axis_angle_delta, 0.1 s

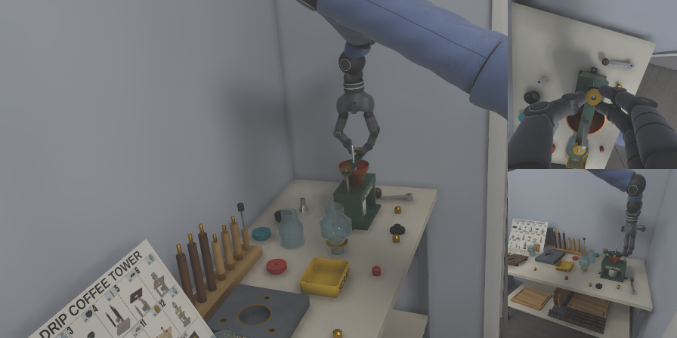R 373 -968 988, -1 0 -100, -98 21 1, 16, tips 0 -21 176, 15 20 178, -15 15 178. Base. Camera 506 687 1620, 11 -92 -37, -99 -6 -13

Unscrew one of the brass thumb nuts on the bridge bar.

position: 0.1 0.0 0.1; rotation: 0.02 -0.01 1.00 26.5; gripper: 0.1; thumb: 0.0 0.7 -0.3; index: 0.0 -0.9 -0.3; middle: 0.0 -0.6 -0.2
base: 0.0 0.0 0.0
